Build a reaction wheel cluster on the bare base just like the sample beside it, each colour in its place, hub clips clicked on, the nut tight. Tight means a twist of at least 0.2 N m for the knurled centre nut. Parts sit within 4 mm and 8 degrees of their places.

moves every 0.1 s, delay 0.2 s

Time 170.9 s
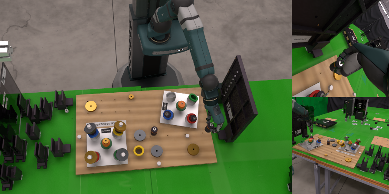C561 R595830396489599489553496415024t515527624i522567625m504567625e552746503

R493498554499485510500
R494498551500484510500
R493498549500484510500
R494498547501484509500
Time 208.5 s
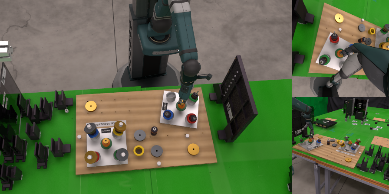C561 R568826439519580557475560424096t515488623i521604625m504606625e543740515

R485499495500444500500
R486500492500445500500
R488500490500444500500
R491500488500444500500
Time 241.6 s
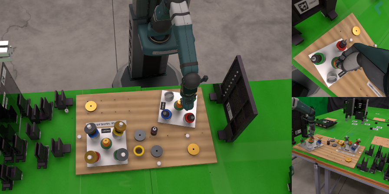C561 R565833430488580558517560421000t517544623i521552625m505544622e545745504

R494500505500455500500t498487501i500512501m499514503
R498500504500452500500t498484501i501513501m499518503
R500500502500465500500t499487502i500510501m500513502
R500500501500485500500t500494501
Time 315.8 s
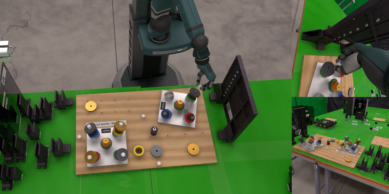C561 R586826448473595482580511441010t515533624i522557625m504558625e537735542

R498509498500501500500
hold
hold
hold
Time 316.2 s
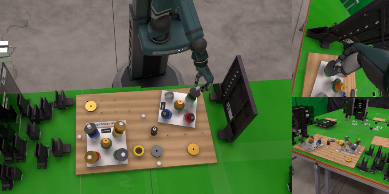C561 R585831448472594482581513443010t515532624i521557626m504558625e537735540

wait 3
R501503499500499501500
R501505498501498502500
R500505498
R499505499500500500500
R498505499
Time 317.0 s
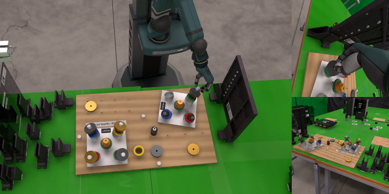C561 R585832448471594482581514444010t515532624i521557626m504558625e538735539

R498504499500501500500
R498504498
R498504499499501499500
R499504499
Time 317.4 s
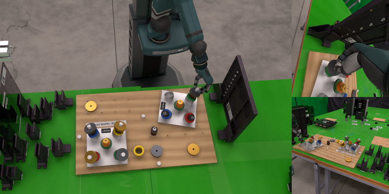C561 R584834447471594482581515443010t515532624i521557626m504558625e539736538

R499502499
hold
hold
R500500500
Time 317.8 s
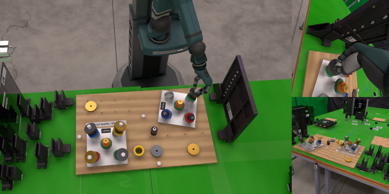C561 R584836447471594482581514442010t515532624i521557626m504558625e539736537

hold
Rt501505499i500497499m500499500
Rt500502500i500499500
Rt500499500i500501500m500501500
Rt500497500i500503500m500503500
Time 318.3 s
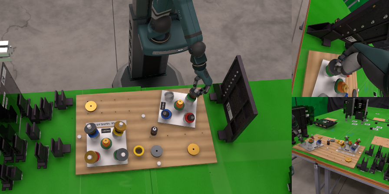C561 R584836447471594482581513442011t515532624i521557626m504558626e539736537

Rt500495500i500505500m500505500
Rt500492500i500511499m500509500
Rt500496500i500508500m500507500
Rt500499500
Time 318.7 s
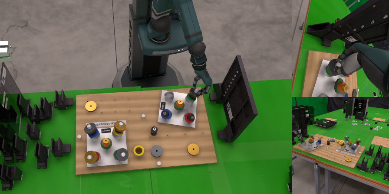C561 R584836447471594482581513442018t515528624i521561626m504562626e539736537

Ri500501500
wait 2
R501496501t500501500
R503491503501499500500
R503490503
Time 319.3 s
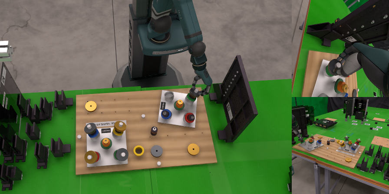C561 R584836447471594482581513442027t515526624i521568626m504568626e539736537

R503493502
R502497501500499500500
hold
hold
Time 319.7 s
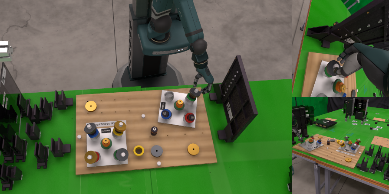C561 R585832448471594482581514443026t515526624i521568626m504568626e538735539

R500500501500497502500t500505500i500494500m500494500
R500499501499494504500
R500499501498492504500t500505500i500494500m500494500
R500499501498491505500t500505500i500494500m500494500
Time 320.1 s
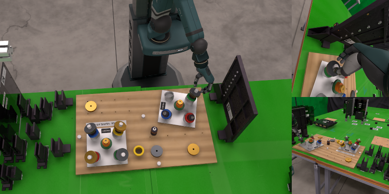C561 R585832448470594481582515445025t515527624i521567626m504567626e538735539

R500500501499493504500t500504500i500494500m500494500
R500500500499495503500t500505500i500494500m500494500
Rt500505500i500494500m500494500
Rt500505500i500494500m500494500
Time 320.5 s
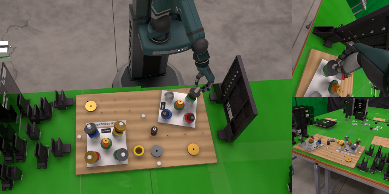C561 R585832448467591475587519455010t515533625i521559626m504559626e538735539

R500502500t500505500i500495500
R499504499t500505500
R498505499500501500500t500502499i500496499m501498499
R498506498t500506498i499495498m501497499
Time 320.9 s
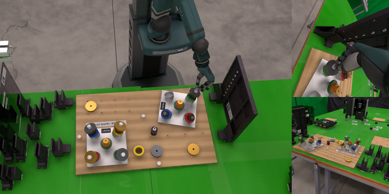C561 R585832448466591474588520457000t515538625i521553626m504553626e538735539

R497507498499501499500t501508497i499493497m500497498
R496510498t501507498i499493498m500497500
R495513497500502500500m500498500
R495516496
